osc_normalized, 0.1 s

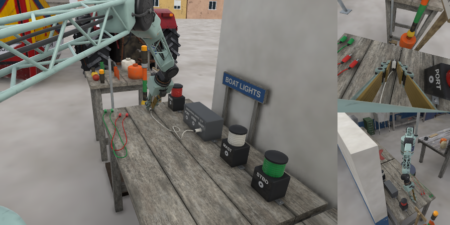R 1000 -650 39, 56 8 -82, 13 -99 0, 26. Camera -251 -225 599, 83 -36 -42, -39 -92 3

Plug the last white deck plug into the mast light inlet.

[0.001, -0.004, -0.013, 0.000, 0.000, 0.000, 0.71]
